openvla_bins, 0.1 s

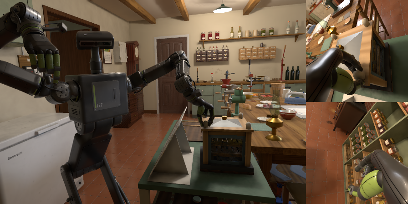R -298 -64 605, 4 98 17, 71 9 -70, 22, tips 15 21 124, 15 72 125, 6 43 74, -10 40 66, -21 39 60. L 250 103 983, 5 98 20, -95 11 -28, 15, tips 16 -31 124, 24 -61 125, 6 -62 125, -10 -43 56, -22 -42 51. Base. Camera 514, -4 -98 -17

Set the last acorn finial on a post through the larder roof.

128 128 128 128 128 128 57 128 128 128 128 128 128 128 128 128 128 128 128 128 128 128 128 128 128 128 128 128 50 128 130 128 128 126 128 128 126 128 128 128 128 128 128 128 128 128 128
